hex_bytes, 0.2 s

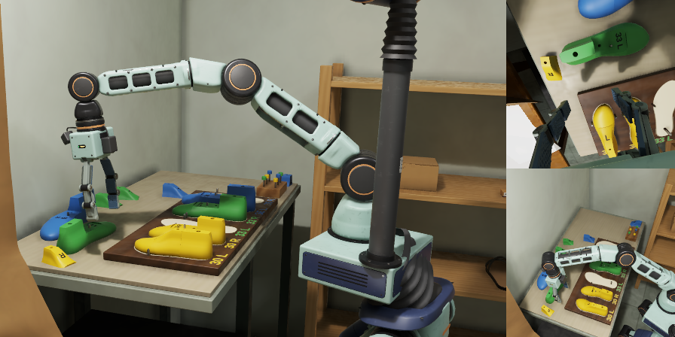R -338 381 1239, 13 99 -3, 26 -1 97, 87. Base. Camera 507, 1 22 98, 100 -3 0

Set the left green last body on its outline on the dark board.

A257E77D480494480451A800800800
